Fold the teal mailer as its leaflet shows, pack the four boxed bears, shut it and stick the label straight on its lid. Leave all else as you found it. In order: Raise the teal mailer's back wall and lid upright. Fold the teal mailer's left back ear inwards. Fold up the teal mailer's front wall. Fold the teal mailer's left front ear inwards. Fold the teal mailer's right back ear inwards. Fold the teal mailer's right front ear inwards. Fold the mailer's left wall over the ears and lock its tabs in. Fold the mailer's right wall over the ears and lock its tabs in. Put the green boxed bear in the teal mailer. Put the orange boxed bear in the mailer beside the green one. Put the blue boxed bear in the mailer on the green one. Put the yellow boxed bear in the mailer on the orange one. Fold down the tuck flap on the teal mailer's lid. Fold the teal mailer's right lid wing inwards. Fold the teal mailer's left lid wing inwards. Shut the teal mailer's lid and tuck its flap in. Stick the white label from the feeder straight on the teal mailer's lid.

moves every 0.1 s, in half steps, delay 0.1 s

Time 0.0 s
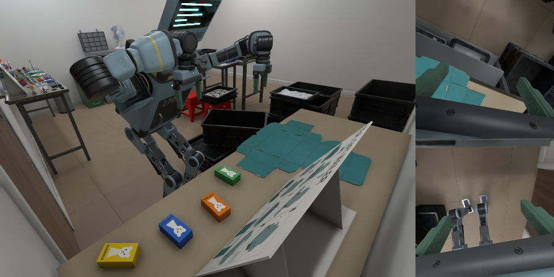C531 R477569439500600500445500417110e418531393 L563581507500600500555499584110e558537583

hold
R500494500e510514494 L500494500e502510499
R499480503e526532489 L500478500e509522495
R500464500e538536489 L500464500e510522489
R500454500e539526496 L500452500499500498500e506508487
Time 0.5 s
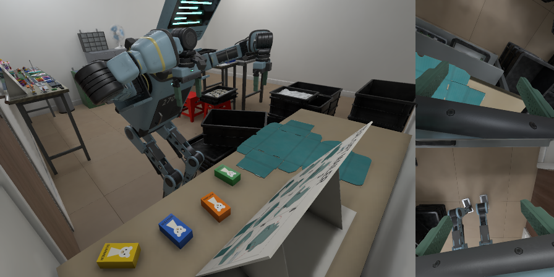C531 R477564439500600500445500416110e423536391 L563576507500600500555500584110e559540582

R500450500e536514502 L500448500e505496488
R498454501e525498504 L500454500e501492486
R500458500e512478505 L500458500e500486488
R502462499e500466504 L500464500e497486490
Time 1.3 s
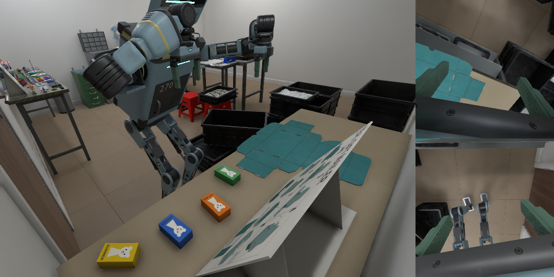C531 R477550440500600500445500416110e428531392 L563563507500600501555500583110e559538578

L502496499
hold
hold
B504503497
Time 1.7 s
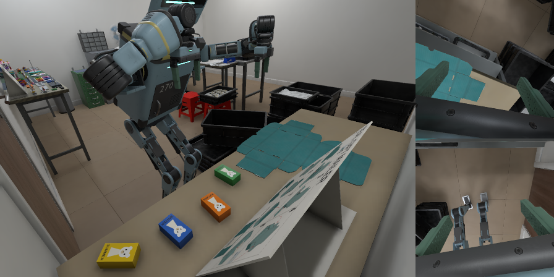C531 R477550440500600500445500416110e428531392 L563562507500600500555499583110e559538577

B513509490
B525516482
B535523475
B542527470
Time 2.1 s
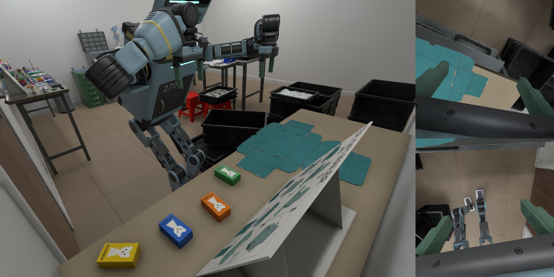C531 R486550436500600500440500420110e432531392 L576562499500600500560499580110e573538571

R503500498 B545529467
B547530466
B546530467
L500500500 B543528469
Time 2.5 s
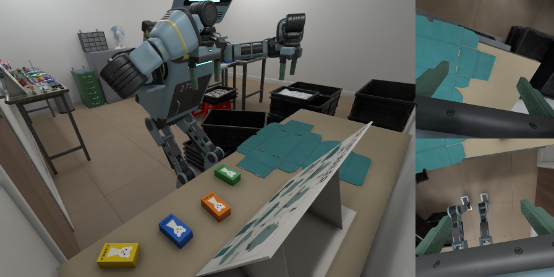C531 R498550430500600500433500426110e442531391 L594562484500600500567499574110e600538554

B536523473
B527517480
B516510488
hold
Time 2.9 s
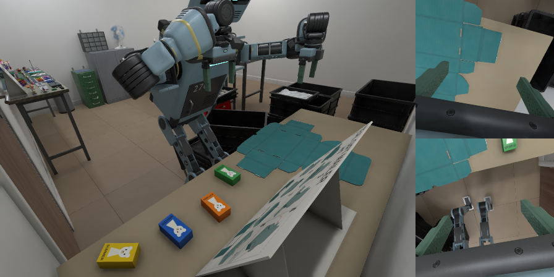C531 R507550425500600500428500430110e448531390 L606562473500600501572500569110e616538543

hold
hold
hold
hold
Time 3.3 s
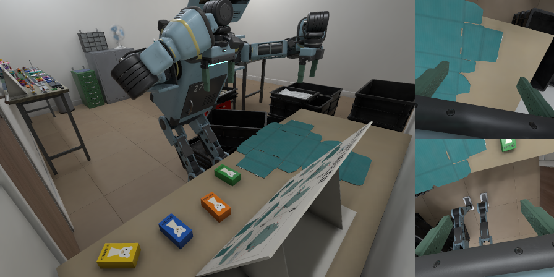C531 R506550426500600500428500430110e448531390 L604562473500600500572499570110e616538543

hold
hold
R504506495500500500460 L502504499500500500460
R529536474499498498460e491494501 L512526493499498498460e502494511
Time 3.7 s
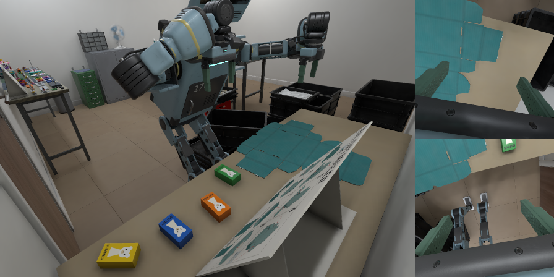C531 R507550425500600500428500430110e448531390 L605562473500600500572499570102e616538543

R555568451496498498460e487484501 L522552487496498498460e503492517
R566580438495498496500e500496500 L528562484495498496469e503498517
R569582436494498494500e515520498 L528564484495498496500e502512508
R568582437494496494500e527534498 L528560484495496496500
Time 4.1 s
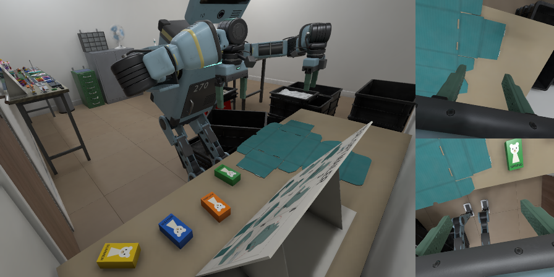C531 R520566413502600498429500429102e448531390 L610575470503600498571499571056e617538546

R569584439494496494460 L528562484495496496500
R569582439494498494469 L527562482494498494500
R569584439494498494500 L528562484495498496500
R569582439494496494500 L528560484495498496500
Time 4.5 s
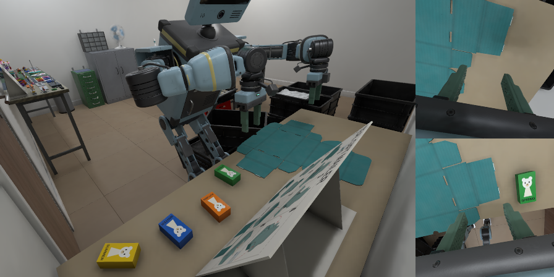C531 R535584400506600494431500428057e457540390 L617589467507600494569500572056e617544546

R569584436494496494500 L528562484495498496500
R569582439494498494500 L528562484495496496500
R564578444494498494500 L524558486495496496500
R540548465 L516536491
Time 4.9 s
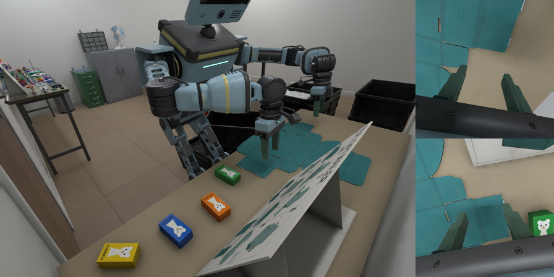C531 R550602387509599491432500426057e468548393 L622602463510599491567500574056e616550545

R514516487
R501500497
hold
hold
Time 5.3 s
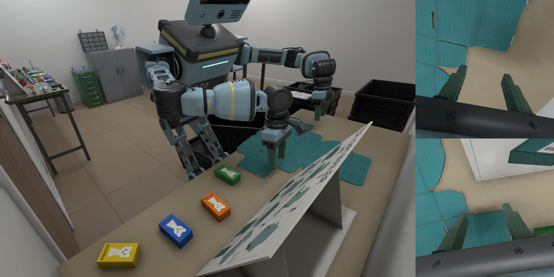C531 R551604385510599491433500426057e469549394 L623604463510599491567500574056e616551544

hold
Le498516501
Le496532500
Le494538497
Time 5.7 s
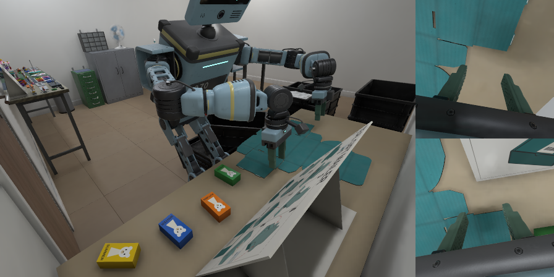C531 R551604385510599491433500426057e469549394 L623604463510599491567500574056e616554544

Le493536495
Le491538496
Le490538494
hold
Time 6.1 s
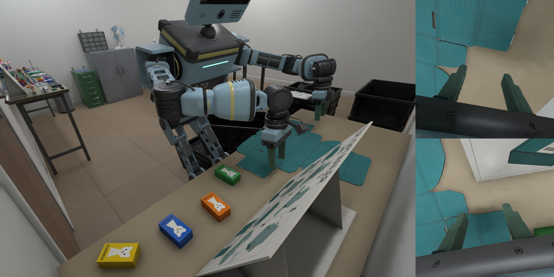C531 R551604385510599491433500426057e469549394 L623604463510599491567500574056e614563543

Le496512498
hold
hold
hold
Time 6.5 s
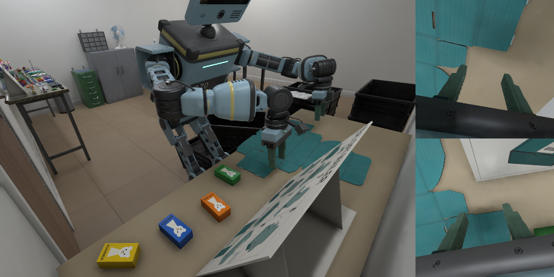C531 R551604385510599491433500426057e469549394 L623604463510599491567500574056e613564543

R498522501500500500460 L498524501500500500460
R499544503500500500460 L498550501499500498460
R498552501500500500460 L497560502500500500460
R500544500500500500463 L497550499498502501466
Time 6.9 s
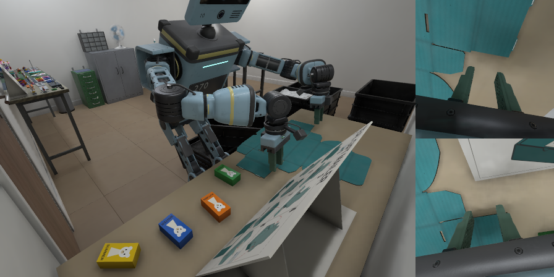C531 R551611385510599491433500426023e469553394 L623612463510599491567500574019e612568544

R498536501 L497544499
R499528503 L500532500
R501516502 L500518500
hold
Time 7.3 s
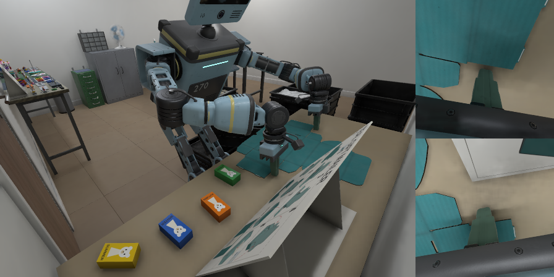C531 R551617385510599491432500426000e469556394 L622619463510599490568500573000e612571545

hold
R488502512 L488502512
R475500524 L476500523
R463500536500502500500e463494489 L467500531
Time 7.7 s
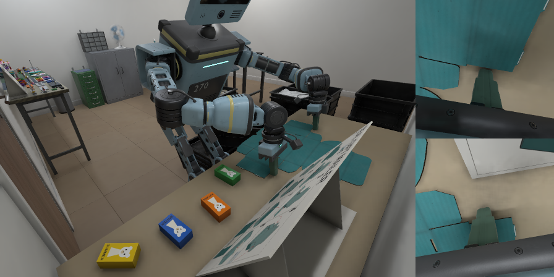C531 R549617388510599490432500426000e466556394 L620619465510599490568500573000e612571547

R459500540 L465500535500502500500
R459500540502502499500 L465500535
R461500537 L468500533500502500500
R467500531500502500500 L472500528
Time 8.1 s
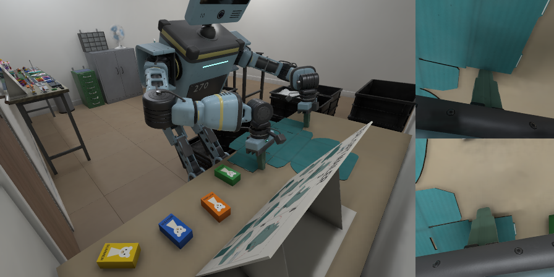C531 R540617396511599490431500427000e458555392 L613619473511599489569500572000e612572555

R475500524 L478502522503502501500
R486500515501502502500 L488502512
R496500505
hold
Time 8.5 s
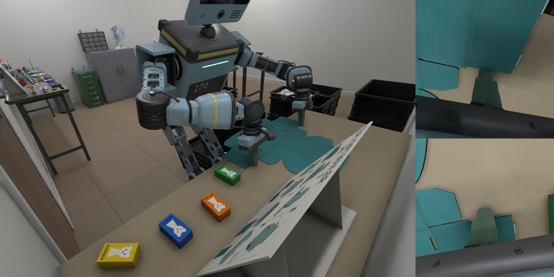C531 R536617400510599490430500428000e455555391 L610619475511599490570500572000e613572557

hold
R503462517499500498540 L512468488499492510500
R506428538499500498540 L525440479499482519500
R506442573498500497540 L525454483500470528500
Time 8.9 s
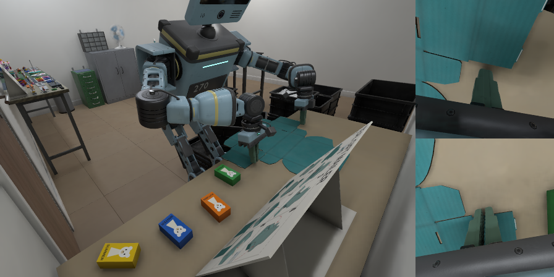C531 R537609404511599490430500428019e456552391 L612613473504599490565505576000e613569554

R503476607498500497540 L516486491499460538500
R502492622498500497540e547498509 L511500496499454542500
R501494620498500497540 L513500495499454542500
R500492618498500497500 L512500493499454542500
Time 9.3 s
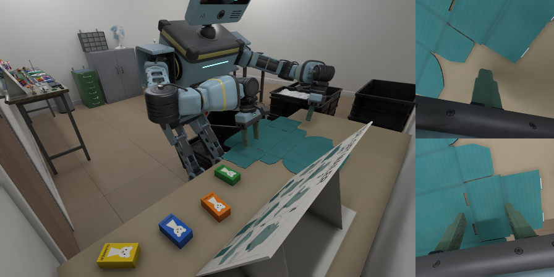C531 R537606429514598487430500428077e466551393 L615611471477597487532520593000e613571553

R499494621498500497500 L512500493499454542500
R499494621 L514498492499456542500
R500500618498500497500 L514498492498454543500
R503534596495500496500 L514496492499454542500
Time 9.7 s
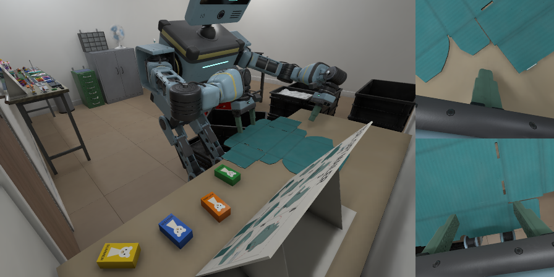C531 R537605455516598485430500428088e484554400 L618611470454585474490524597000e612574553

R505568571495500496500 L516496491500454544500
R505564536497500495500 L516496488499454542500
R502544511497500495500 L516498488499456542500
R502530499494500494500 L516496484498456543500
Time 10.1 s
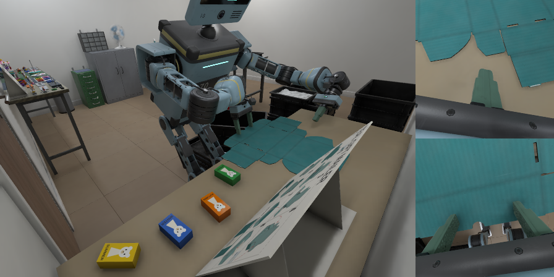C531 R538617464519596481430500428088e491562407 L622610467441567455451514586000e610578555

R503524498493500492500 L511502475494458545500
R504520495492500491500 L495516452487470545500
R504518495492500491500 L476524431479482540500
R502512496 L453520428484490524500
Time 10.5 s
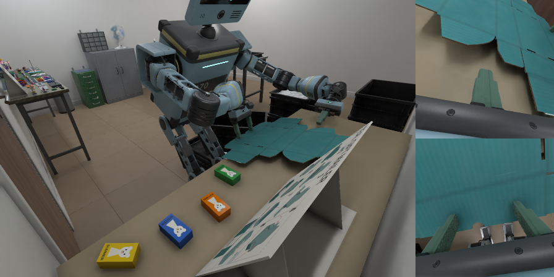C531 R539622464525594475430500429088e492564408 L620612457435541436430501571000e605585551

L442510437
L437504444
R500498500 L439504448500500500500
R498490501505500504500 L462504467
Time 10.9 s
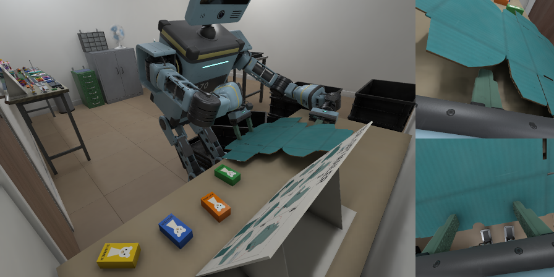C531 R539622464526593475430500429088e492564408 L607614444435537434429500570000e601590546

R498474501507500508500
R511440498498500497500
R528412488485500483500
R559430463471500471500
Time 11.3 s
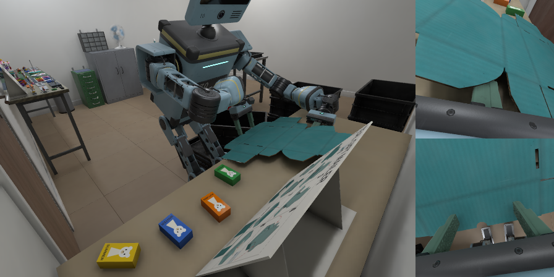C531 R541610463529592473430501428088e494557408 L605614443435537433428500570000e601591545

R587466439462500462500
R592494435461500461500e521472513
R579512445464500463500e527468519
R545534469477500476500e523492519
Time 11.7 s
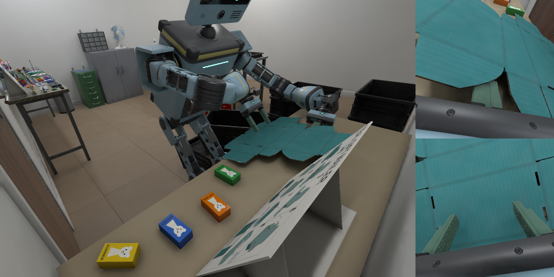C531 R559607450551570450430500429088e499549411 L605615443435537434428500570000e601591545

R516550488488498488500e512522516
R502550499e505526509
R500534500e501522506
R498522501e499514503
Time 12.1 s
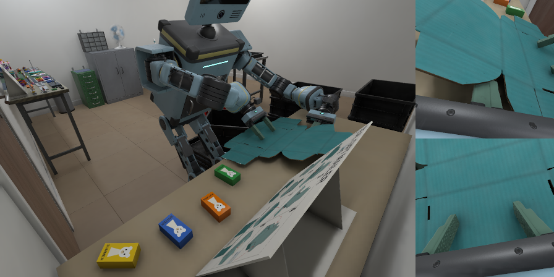C531 R562615448555563446430499428088e501553413 L605615443435537434428500570000e601591545

R497518502503500501500
hold
hold
hold
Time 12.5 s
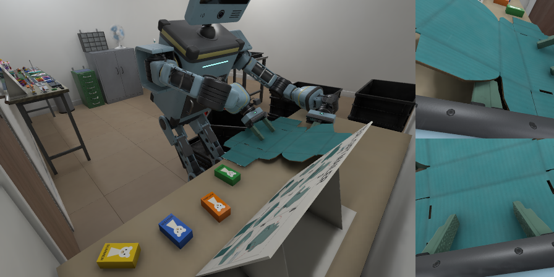C531 R562615449556563445430500428088e501553414 L605615443435537434428500570000e601591545

hold
hold
L488468500493512509500
L474440504486524515500
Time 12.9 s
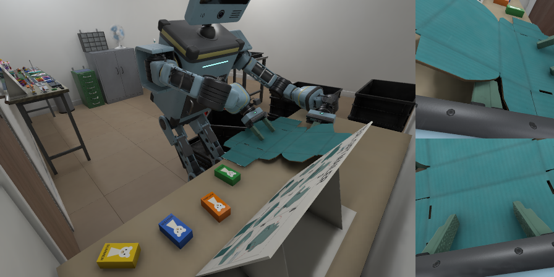C531 R562615449556562445430500428088e501553414 L605612444432534435431500572000e601590544

L461438513488526512500
L450448522496520505500
L442462532501512502500
L442476539501506502500
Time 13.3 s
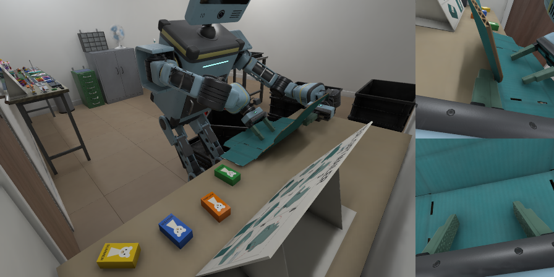C531 R562615449556562445430500428088e501553414 L594600450422528444442501581000e602590547

L442490543
L441502546
L443516545
L457526537
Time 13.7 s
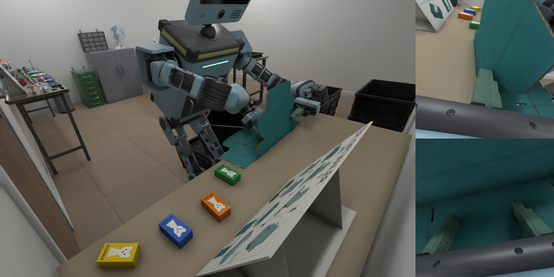C531 R562616448556563446430500428088e501553413 L584601458422528444442501581000e600594561

L497510499
L541488460
L564488439
L568504437500500500500
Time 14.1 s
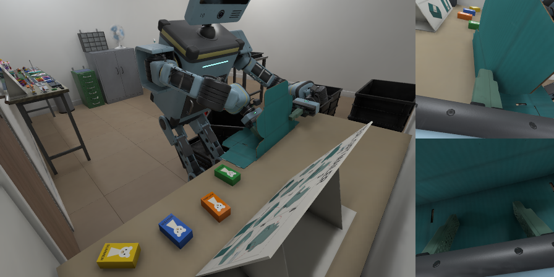C531 R562616448556563446430500428088e501553413 L590600453421527445442500582000e601592553

L569528443500492500500
L564544455500486500500
L539534475502490499500
L514514492
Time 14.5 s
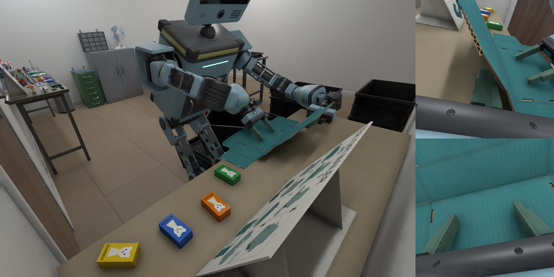C531 R562616448556563446430500428088e501553413 L602606443425527440438500578000e601589540

hold
L500502500500498500500
hold
hold
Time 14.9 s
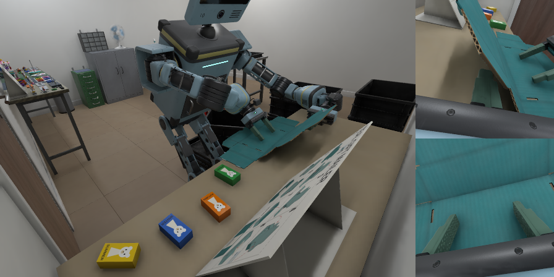C531 R562616448556563446430500428088e501553413 L602607443425527439437500578000e601589541

L519524536516490484500
L533546571528482469500
L517540580525482471500
L487524568517488481500
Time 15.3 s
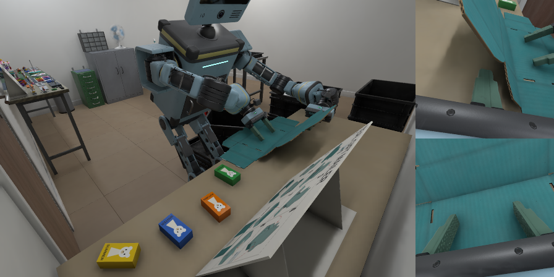C531 R562616449556563446430500428088e501553413 L606613455438548438429501571000e604588557

L459504552511496491500
L444488535503500498500
L432484514500500500500
L426486497500498500500
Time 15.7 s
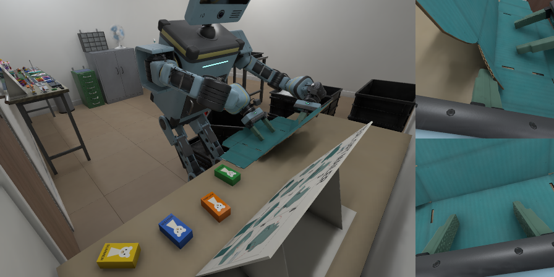C531 R562616449556563446430500428088e501553413 L595612464442553438427501569000e604588571

L428496480501488502500
L436506466501474502500
L460512447501460502500
L483512436498454501500
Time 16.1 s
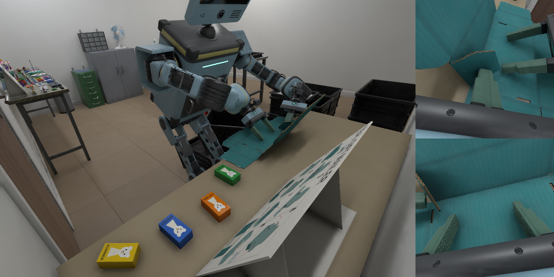C531 R562616449556563446430500428088e501553413 L582613456455554429416500554000e602590572

L494506455498470501500
L503502489500492500500e494510494
L522492529500520500500e499502510
L534480561500544500500e508486514
